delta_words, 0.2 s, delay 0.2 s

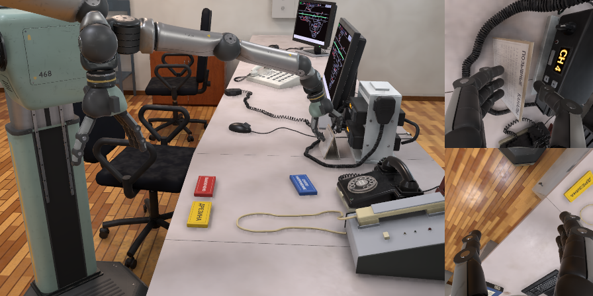R -252 367 891, 0 100 0, 75 0 66, 126, tips 0 -75 145, 23 74 147, 0 74 147, -23 74 147. L 424 581 1598, 40 92 -1, 91 -40 -5, 49, tips 0 34 145, 23 -32 147, 0 -33 147, -23 -32 146. Camera 666, 0 38 93, 100 0 0

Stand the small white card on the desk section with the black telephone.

R right 0 tipaway 0 L right 1 down 2 tipaway 0 close 7t500494500i500504500m500504500r500504500
